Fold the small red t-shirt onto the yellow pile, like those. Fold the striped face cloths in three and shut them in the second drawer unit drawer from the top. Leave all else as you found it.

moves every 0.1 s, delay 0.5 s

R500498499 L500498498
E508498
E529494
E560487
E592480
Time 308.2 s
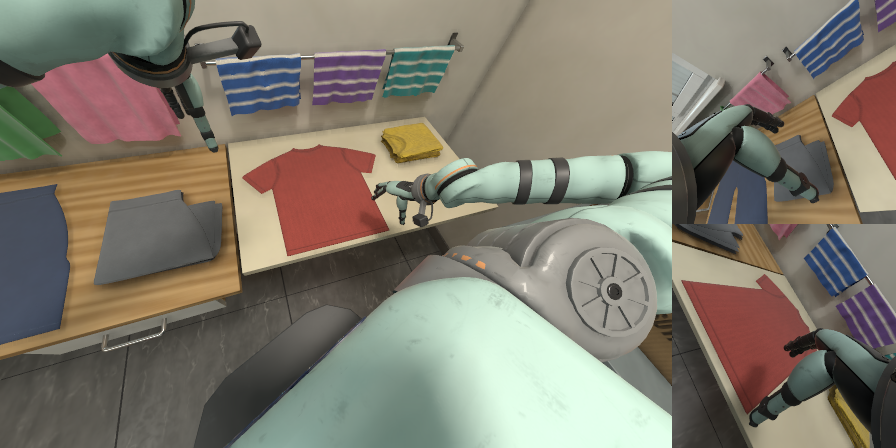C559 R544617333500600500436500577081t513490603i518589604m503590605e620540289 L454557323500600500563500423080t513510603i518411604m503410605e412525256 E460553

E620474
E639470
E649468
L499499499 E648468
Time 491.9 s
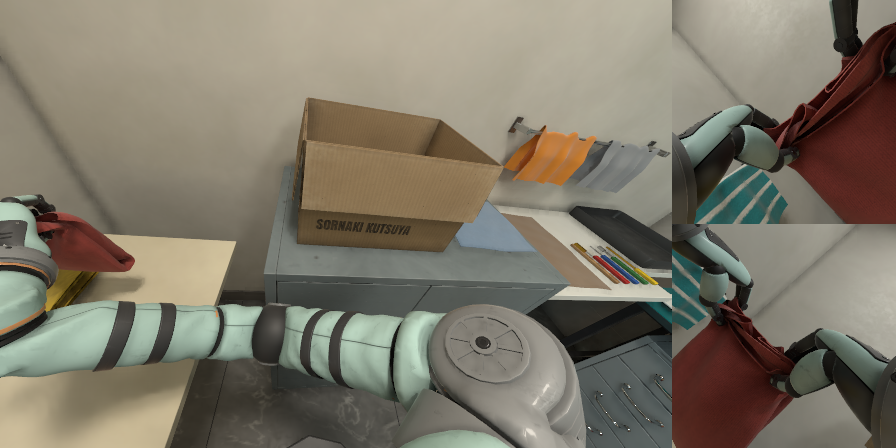C541 R414571319467562571473422556004t512532603i517549605m503549605e499598289 L383571323499562578501578438003t516467603i518450606m504452605e382557201 E462531

E570494
hold
hold
hold
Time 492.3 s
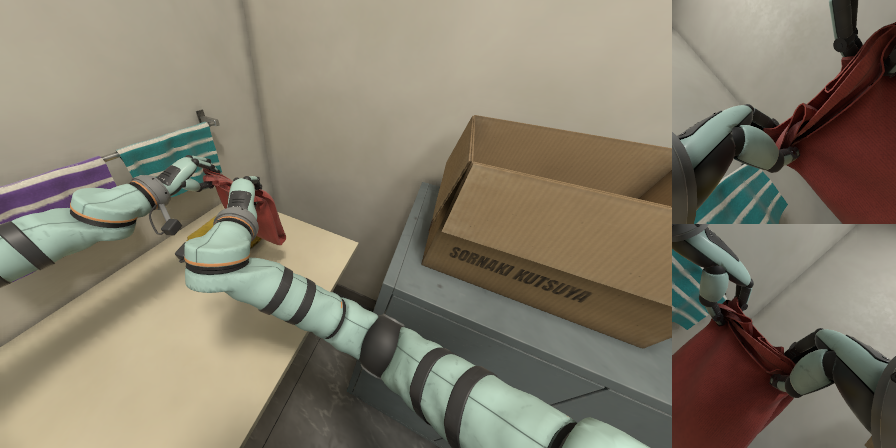C541 R480571351512562577509422562004t512532603i517549605m503549605e535598279 L456571371542562566467578447003t516467603i518450606m504452605e388558270 E496527

hold
hold
hold
hold
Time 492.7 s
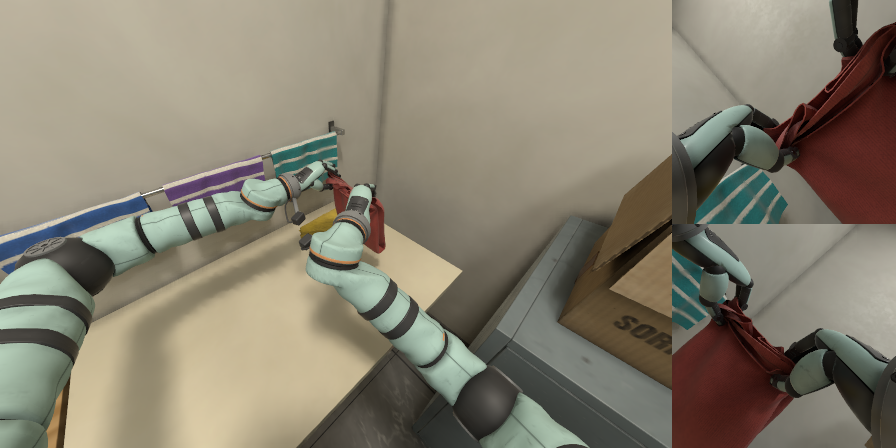C539 R517572351534562571526422556004t512532603i517549605m503549605e549599267 L500572377559562551453578459003t516467603i518450606m504452605e406558301 E514526

hold
hold
hold
hold
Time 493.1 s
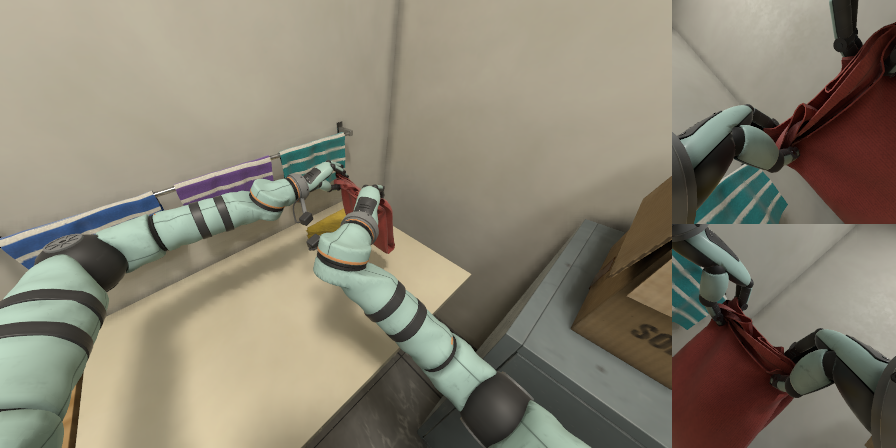C539 R519572351534562570527422556004t512532603i517549605m503549605e549599266 L502572377560562550452578460003t516467603i518450606m504452605e406558301 E514526

hold
hold
hold
hold
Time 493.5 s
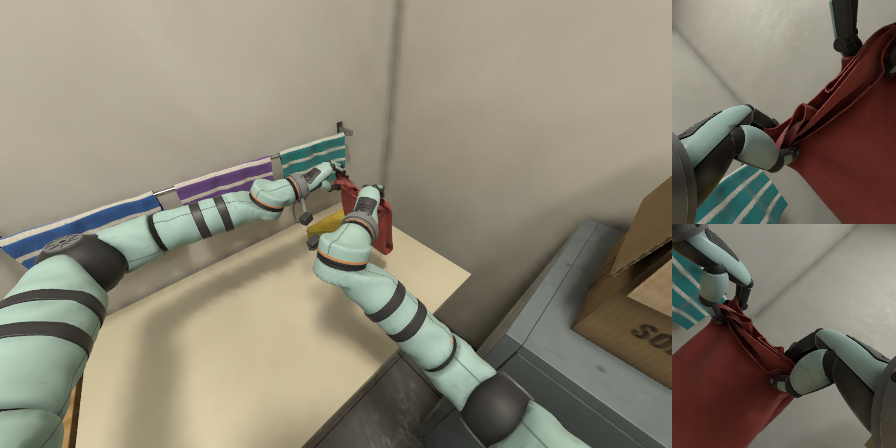C539 R519572351534562570527422556004t512532603i517549605m503549605e549599266 L502572377560562550452578460003t516467603i518450606m504452605e406558301 E514526

hold
R498498502 L498498502500499500500
R495499507500499500500e501490507 L495498506500498500500
R492499511500498500500e504485511 L492499511500498501500
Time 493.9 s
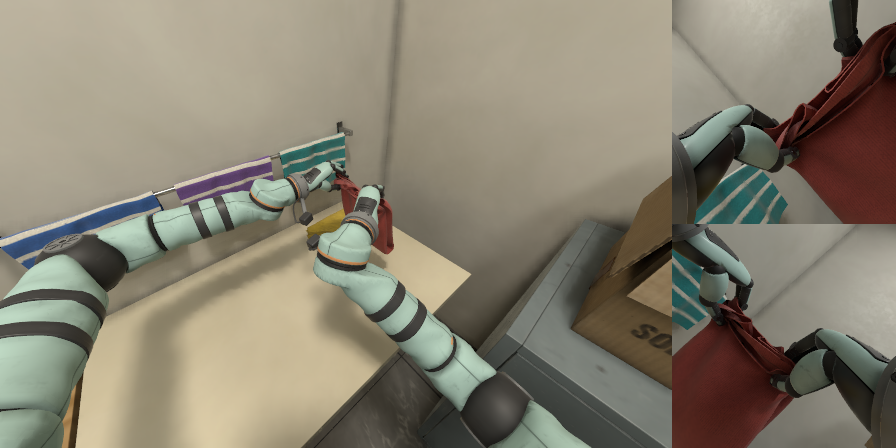C539 R519572351534562570527422556004t512532603i517549605m503549605e549599266 L502572377560562550452578460003t516467603i518450606m504452605e406558301 E514526

R491498514499498501500t502508498i500494499e504481513 L490499514500497501500
R492499517499497501500t502510497i500492498e502480513 L490499515500496501500
R492499517t502512496i500491497m501495498e500482511 L490498516500496501500
R492499517500497501500t502515495i499490496m501494498e497483509 L490499516500495500500
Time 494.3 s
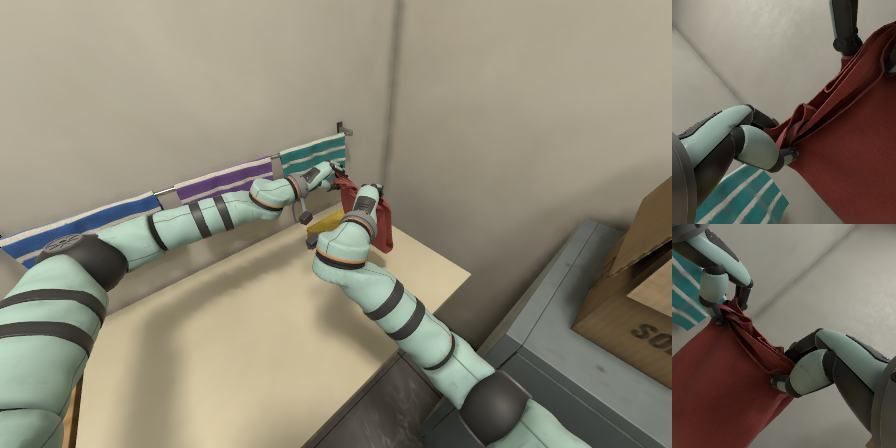C539 R517572353534562570527422556004t512532603i517549605m503549605e549597268 L500572379559562551453578459003t516467603i518450606m504452605e406559301 E514526

R493499518499496501500t503517493i499489495m501493497e499481509 L490500516499495500500
R494499518499496501500t503519492i499487495m500492497e500478510 L491499516499495501500
R496501518499497501500e498480509 L493500516500495501500
R497501518500496500500 L495501516500496501500t499483493
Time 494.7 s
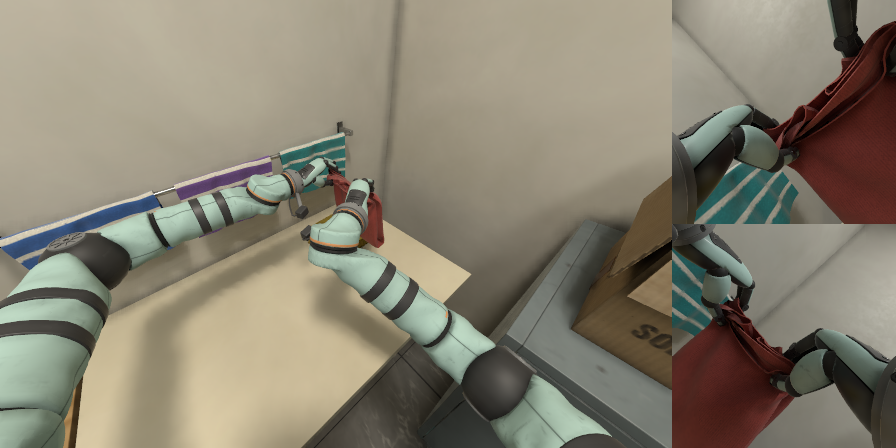C539 R513573360532563571525422558004t512532604i518548605m503549605e549589273 L496572386556563554454577456003t516467603i518450606m504452605e408558302 E514526

R498501518500496500500t503520491i498487494m501491496 L496502517500496500500
R500502518500496501500 L499502517501496500500
R502503518500496501500 L500503517501496501500
R504504518500496500500 L502503517500496500500
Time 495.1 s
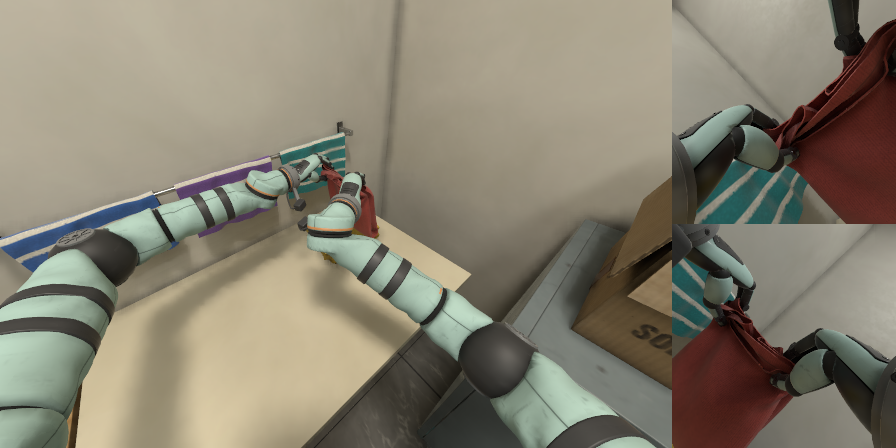C539 R510574369528564571523423560003t512532604i518548605m503548606e548581276 L491573395551564557457577452003t516467603i518450606m504452605e411558304 E514526

R506505517500496500500 L504503517500496500500
R508506516500495500500 L507505515500496500500
R510506515500495500500 L509506514501495500500
R512507513500496500500 L511507513501495500500
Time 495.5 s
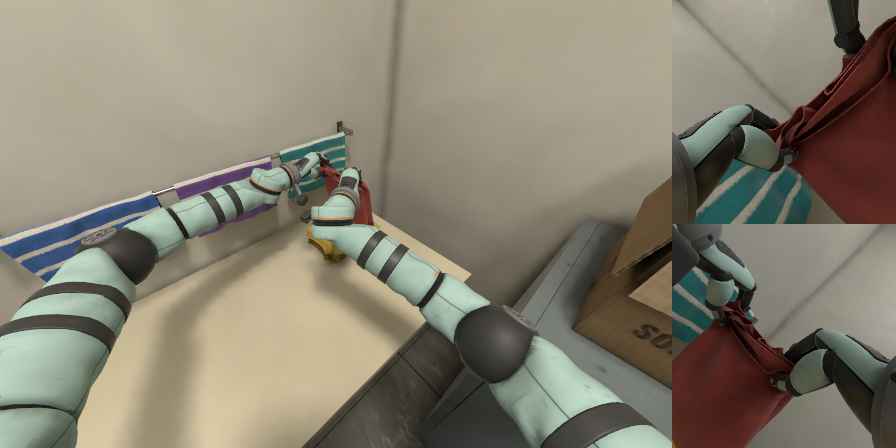C539 R509575377524564572521424561003t512532604i517548605m504548606e547577278 L490575402549564559459577450003t516467603i518450606m504452605e415560305 E514526

R513508512501496500500 L512508512500496500500
R513509511500496501500 L512508511500496500500
R512509510500497501500 L512507509501496500500
R510507506500497500500 L510505507501497501500
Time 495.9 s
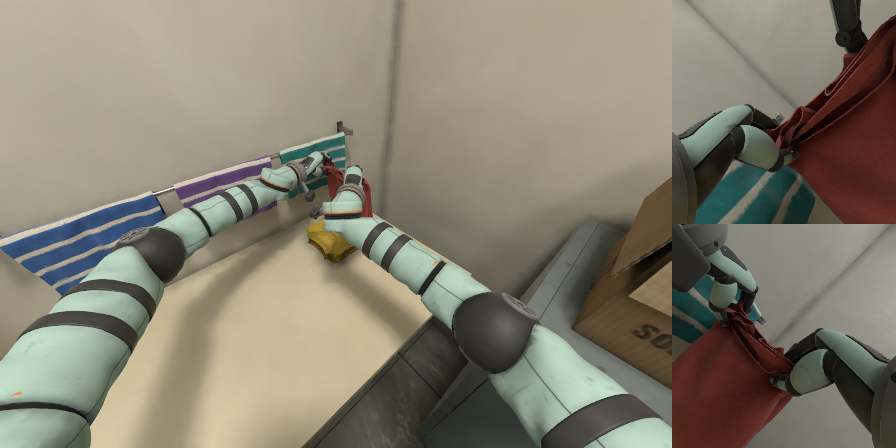C539 R512579386520565574516424563003t512532604i516548605m504548606e546571279 L493579411545564562463577448003t516467603i518450606m504452605e427563308 E514526

R508504502 L507505503
R506501500500499500500t502517494i501488496m500493497 L505502498500499500500m500508496
Rt502510497i501492498m499495498 L502498495
Rt501508497i500494498 L500497495500499500500
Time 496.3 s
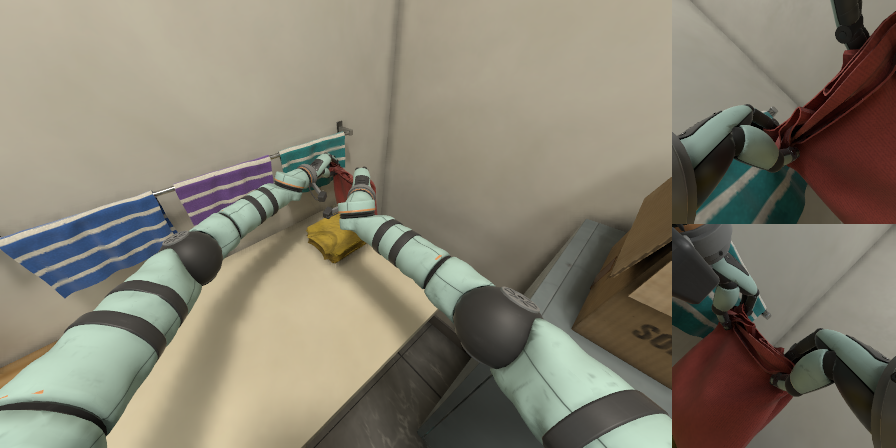C539 R517583393516564575514423563003t512532604i516548605m504548606e544568279 L498583417542564564466577446003t516467603i518450606m504452605e442567309 E514526

Rt501509497i499493497 L499497495
hold
R502498496t501510497
hold
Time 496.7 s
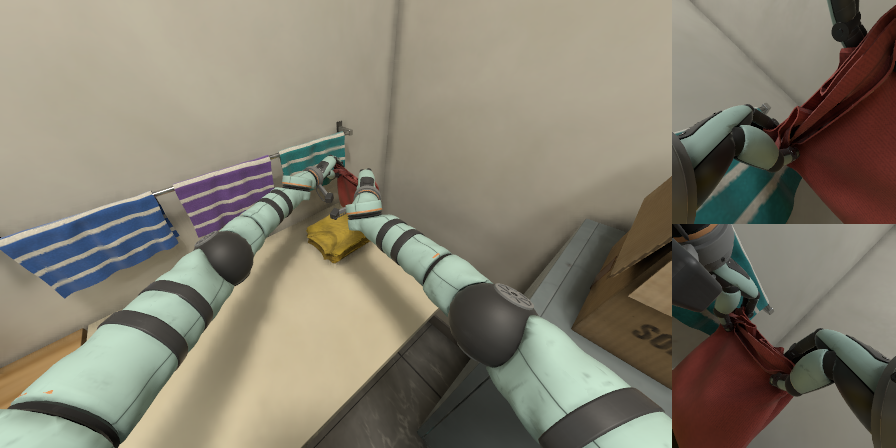C539 R519585395514564575512424563004t513532604i518548606m504548606e543567280 L500585419540564565466576445003t516467603i518450606m504452605e451567309 E514526

hold
hold
B503498500
B508494500
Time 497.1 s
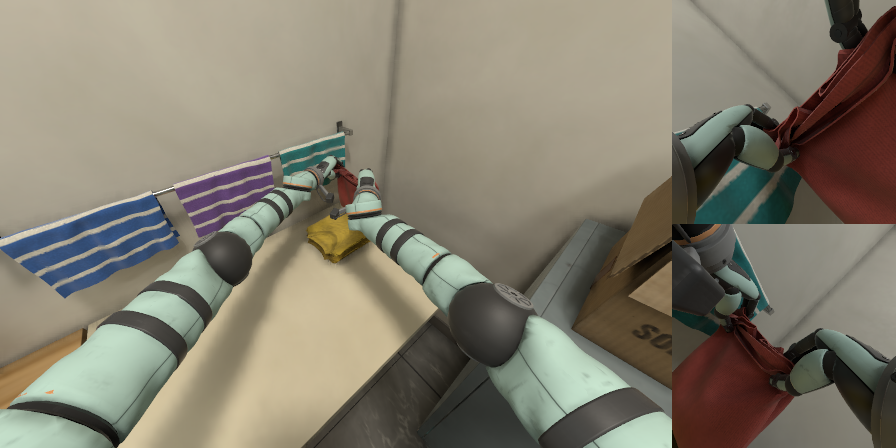C539 R519585395514565575512424563004t513531604i518548605m503548606e543567280 L500586419540565565466576445003t516467603i518450606m503452605e451567309 E514526

R503499497 B511491500
B509493499
hold
hold
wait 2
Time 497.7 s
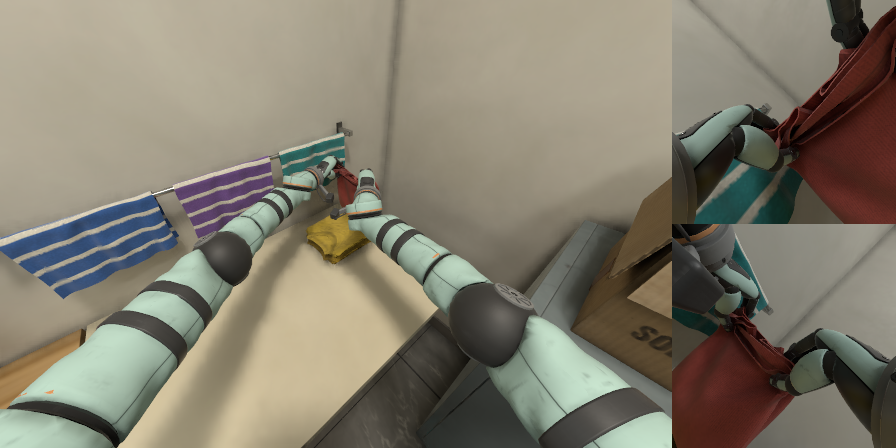C539 R519585395515564575512423563004t513531604i518548605m503548606e544568280 L500585420540564565467577445003t516467603i518450606m503452605e452567310 E514526

hold
hold
hold
hold
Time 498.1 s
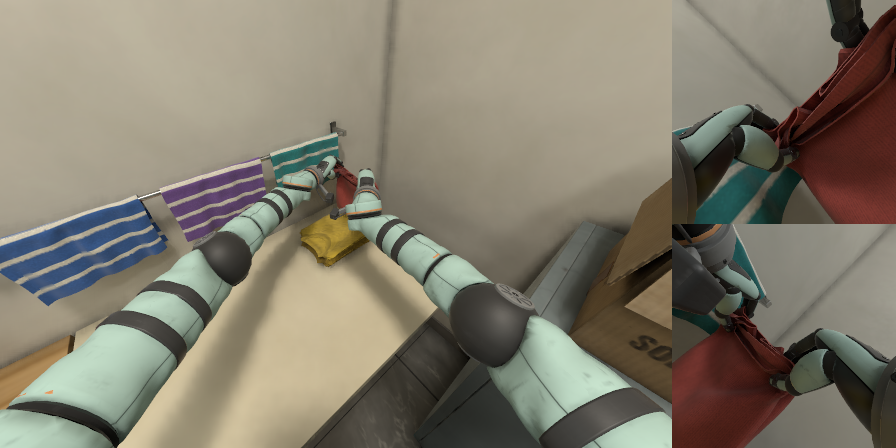C539 R519585394514564575512424563004t513532604i518548605m503548606e543568279 L499585419540564565466576445003t516467603i518450606m503452605e450567309 E514526

hold
hold
hold
R502501496 L500500494
